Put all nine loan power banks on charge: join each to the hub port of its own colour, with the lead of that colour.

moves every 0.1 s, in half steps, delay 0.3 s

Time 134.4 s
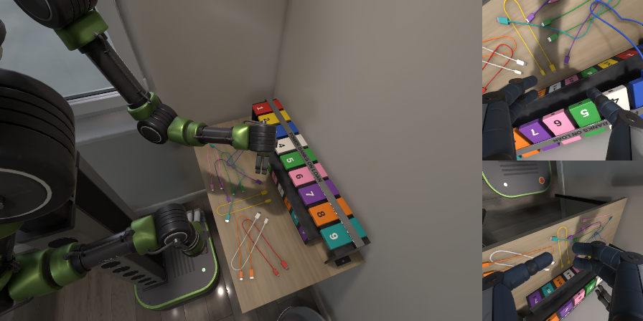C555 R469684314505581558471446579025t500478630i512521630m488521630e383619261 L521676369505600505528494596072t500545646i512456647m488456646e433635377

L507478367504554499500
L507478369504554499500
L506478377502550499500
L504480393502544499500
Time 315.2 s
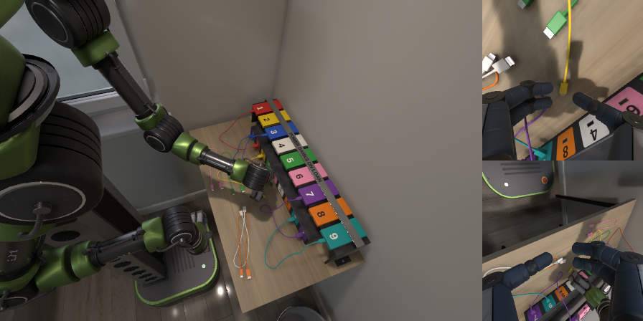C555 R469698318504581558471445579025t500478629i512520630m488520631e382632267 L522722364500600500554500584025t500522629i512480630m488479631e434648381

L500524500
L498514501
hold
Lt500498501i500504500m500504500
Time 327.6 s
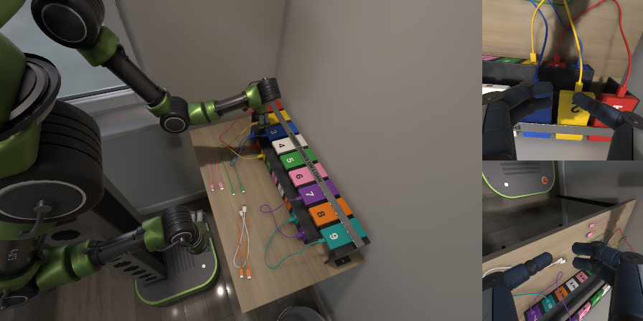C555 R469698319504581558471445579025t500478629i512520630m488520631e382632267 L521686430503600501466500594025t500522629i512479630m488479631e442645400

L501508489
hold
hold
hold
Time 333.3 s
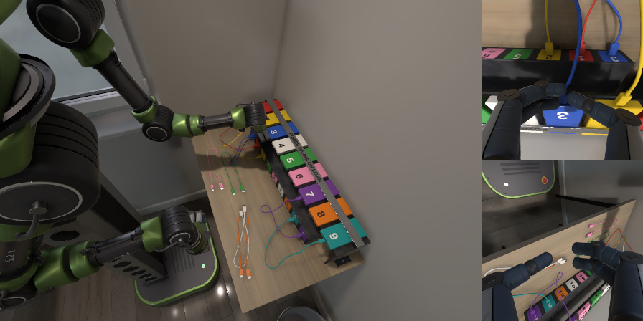C555 R468698318505581558471445579025t500478629i512520630m488520631e382632267 L525696422534594509473501596005t500514629i512496630m488490630e426651396

L499496498t500498499i500499500m500499500
L497496497t500500499i500494501m500497501
L497498497500502500500t500506501i500486501m500491501
Li500486501
Lt500506501i500489500
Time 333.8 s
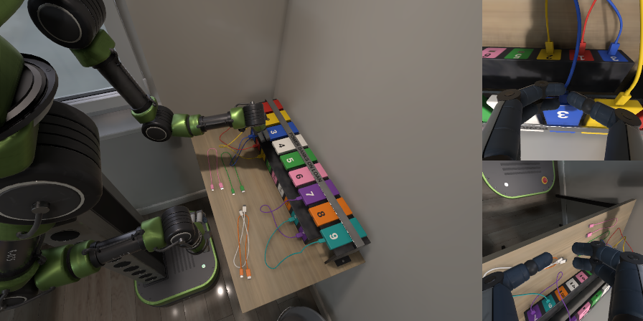C555 R469698319505581558471445579025t500478629i512520630m488520631e382632267 L525696422535593509473501596005t500514629i512495630m488490630e425652396

Lt500503500i500495500
L498498501t500501500
L498496501501500502500
L498486501497496511500
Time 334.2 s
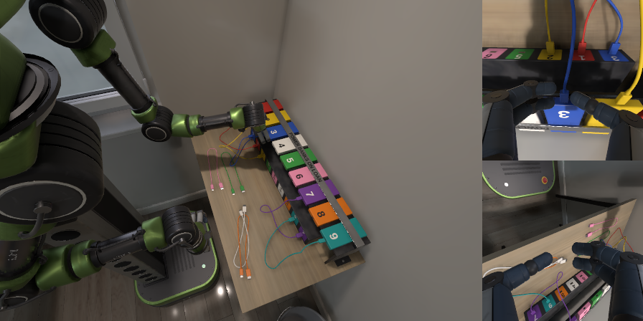C555 R469698318505581558471445579025t500478629i512520630m488520631e382632267 L525695421535593509474501597022t500520630i512481631m488481631e424652396

L498472499493492525500t500501500i500499500m500499500
L498458499487488539500
L498452499484486546500
L498464501487490535500m500499500
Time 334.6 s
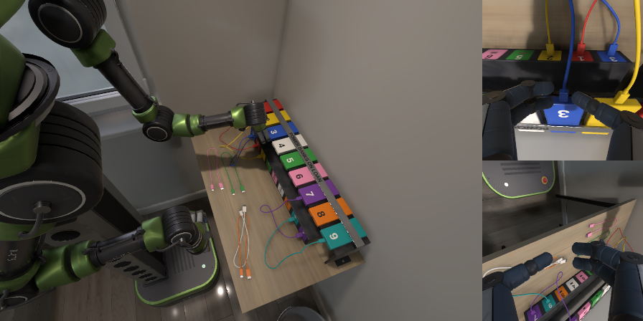C555 R469698319505581558471445579025t500478629i512520630m488520631e382632267 L525694422529596508472500596023t500521630i512480631m488481631e428651396

L498480501
L496494499498498507500
hold
hold
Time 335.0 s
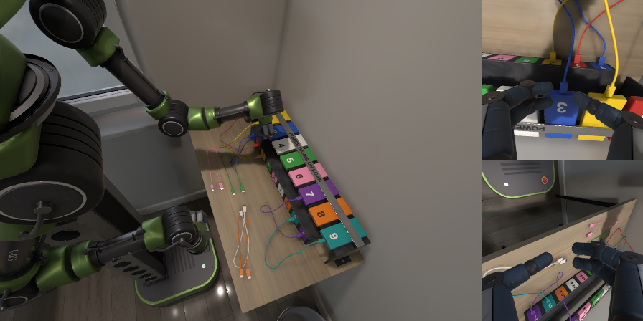C555 R469698319504581558471445579025t500478629i512520630m488520631e382632267 L524688421507600502466501594025t500522630i512480631m488480631e441646397

L487498470502524501500t500504500i500496500m500496500
L477500442503548503500t500512501i500488501m500488501
L467504422505566503500t500520512i500480512m500480512
L463508417505572503500t500520515i500483514m500483514
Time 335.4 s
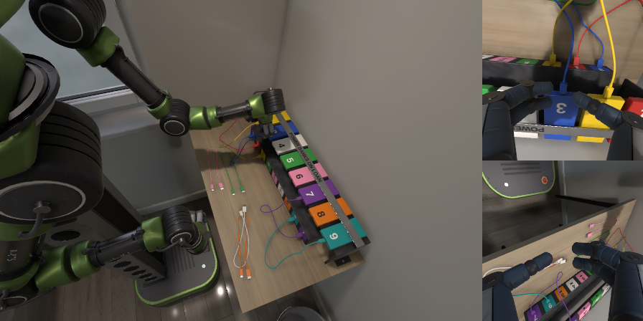C555 R469698319505581558471445579025t500478629i512520630m488520631e382632267 L523687420506600502469500595026t500522630i512479631m488479631e441646397

L461516418505572503500
L464522421505572503500t500506506i500494506m500494506
L465530425504572501500
L468536426504572501500
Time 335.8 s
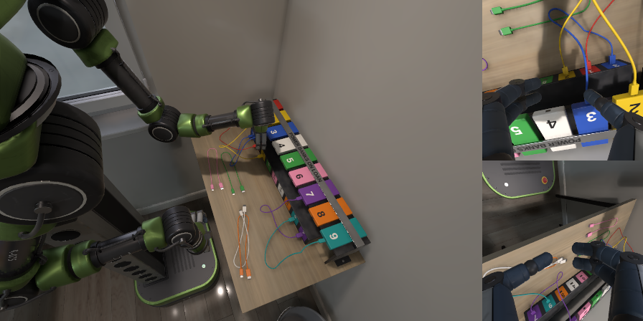C555 R469698318505581558471445579025t500478629i512520630m488520631e382632267 L518689406505600502510497599068t500544643i512459644m488459644e429651393

L468542426504572501500m500499501
L468546428506572498500
L469550430506570498500
L470556434503570497500
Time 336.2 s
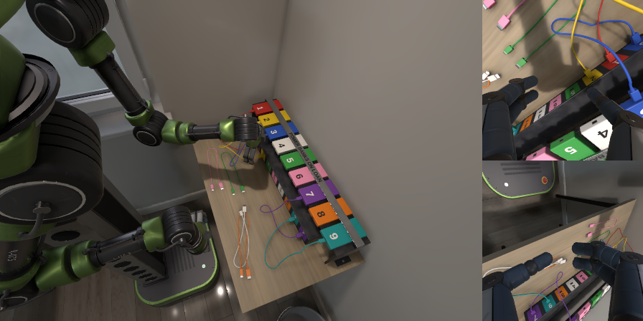C555 R469698318504581558471445579025t500478629i512520630m488520631e382632267 L512695393505600504552494585072t500545645i512456646m488456646e416654391

L472562441503572497500
L475568451503568497500
L482574466503552497500
L489574478501532498500
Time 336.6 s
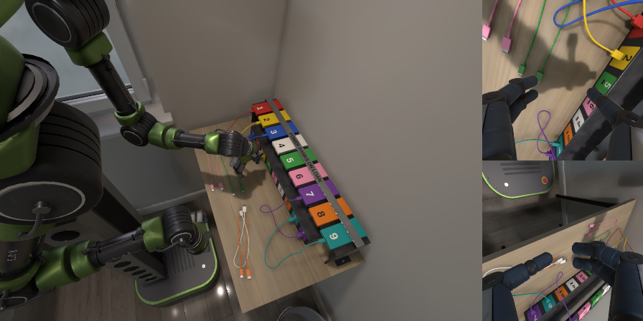C555 R469698318505581558471445579025t500478629i512520630m488520631e382632267 L507705381508600505583491555073t500545645i512456646m488456647e406655393

L495568491
L497556497
L498538501498502501500
L498524501
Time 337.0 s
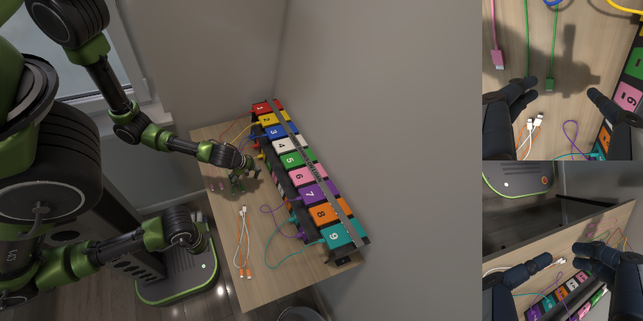C555 R468698318505581558471445579025t500478629i512520630m488520631e382632267 L505717376510599504594489533073t500545645i512456646m488456647e401655394

L491510498
L484504494
L477500492
L473500493
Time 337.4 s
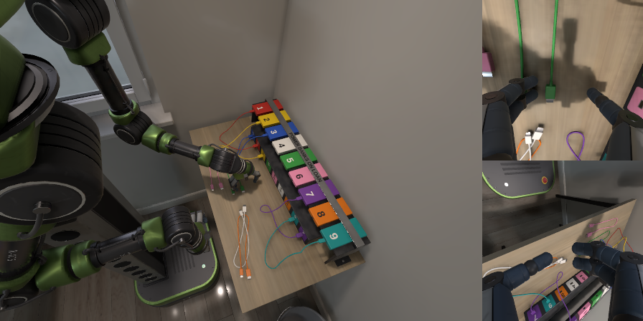C555 R469698318505581558471445579025t500478629i512520630m488520631e382632267 L505723376510599504594490532072t500545645i512456646m488456647e402655394

L473500493
L475500493t500496495i500504494m500504494
L484496494t500488484i500512484m500512484
L495490497499500502500t500488485i500512485
